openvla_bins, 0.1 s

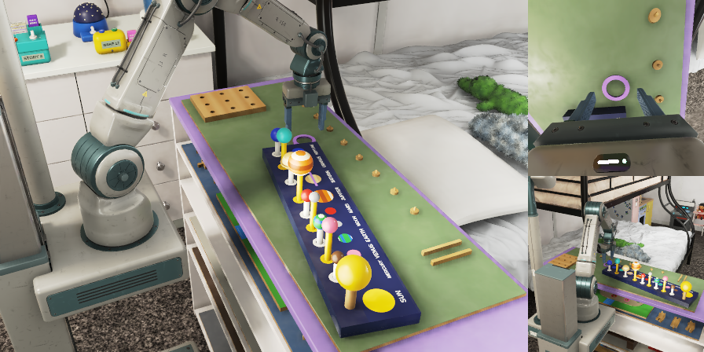R 105 -127 1449, 0 83 56, 97 -13 19, 76. Base. Camera 754, -1 -83 -56

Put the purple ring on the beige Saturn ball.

128 134 132 128 128 128 176 128 128 128
